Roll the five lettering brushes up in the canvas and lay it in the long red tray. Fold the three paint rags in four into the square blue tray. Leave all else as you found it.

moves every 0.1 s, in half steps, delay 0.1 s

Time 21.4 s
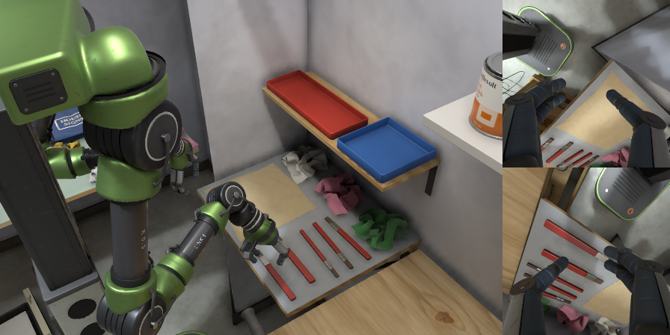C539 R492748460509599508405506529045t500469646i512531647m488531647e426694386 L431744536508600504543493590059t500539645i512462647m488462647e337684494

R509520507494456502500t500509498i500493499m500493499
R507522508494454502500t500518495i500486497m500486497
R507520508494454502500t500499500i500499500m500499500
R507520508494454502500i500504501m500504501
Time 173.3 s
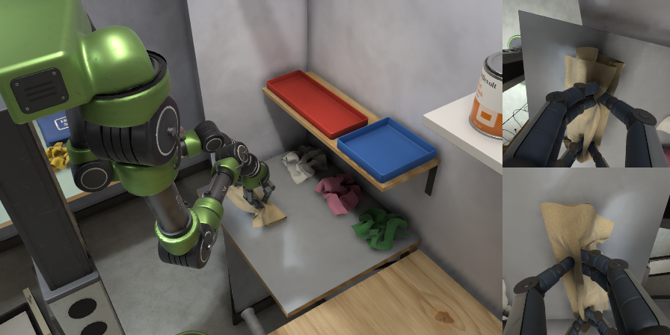C539 R484760524499600500417499444002t500475643i512494643m488494643e447698431 L466760550500600500580500560000t500522643i512509642m488509642e374699502

Rt500504499i500497498 Lt500488496
Rt500505499i500497498m500497498
Ri500497498m500496498
Rt500506498i500496498
Rm500496498
Rt500507498i500495497m500495497
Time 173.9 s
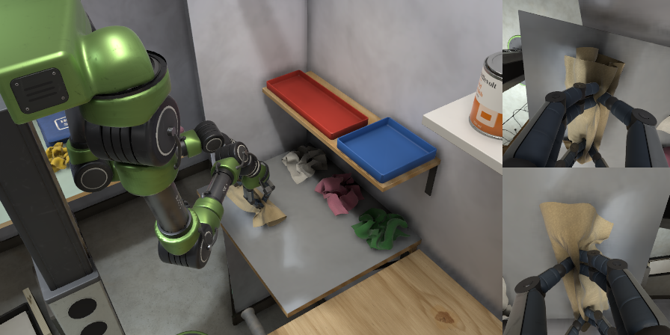C539 R484760525500600500417500444000t500477643i512492643m488492643e447698431 L466760550500600500580500559000t500521642i512509642m488509642e374699502

Rt500508498
Ri500494497m500494497
Rt500504499i500497498m500497498
Rt500500501i500500501m500501500
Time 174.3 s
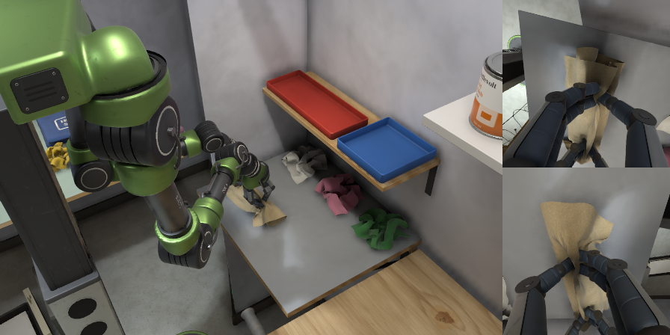C539 R484760525500600500417500444000t500477643i512492643m488492643e447698431 L466760550500600500580500559000t500521642i512509642m488509642e374699502

Rt500495502i500503502m500504502
Rt500496501
R499498498t500498500m500502501 L499498498
R499494498t500501500i500500499m500499500 L499494498
